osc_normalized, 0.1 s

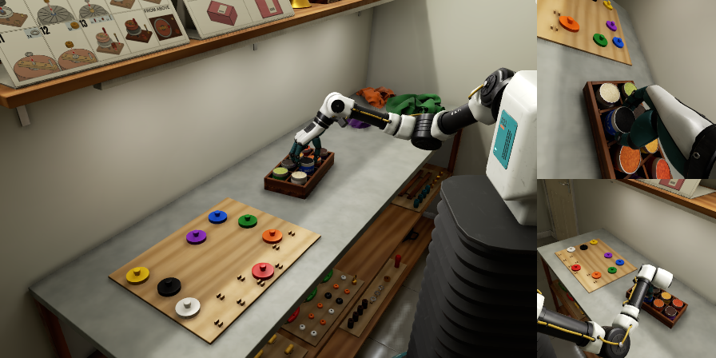R 515 -456 87, 1 -1 -100, 91 41 0, 47, tips 13 15 124, 24 77 125, 6 77 125, -10 43 56, -22 42 51. Base. Camera 489 907 792, 10 -86 -50, -99 -11 -1

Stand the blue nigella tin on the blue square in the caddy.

[0.000, -0.001, -0.033, 0.000, 0.000, 0.000, 0.33, 0.000, 0.000, 0.000, 0.000, 0.000, 0.000, 0.000, 0.000, 0.000, 0.000, 0.000, 0.000, 0.000, 0.000, 0.000, 0.000, 0.000, 0.000]
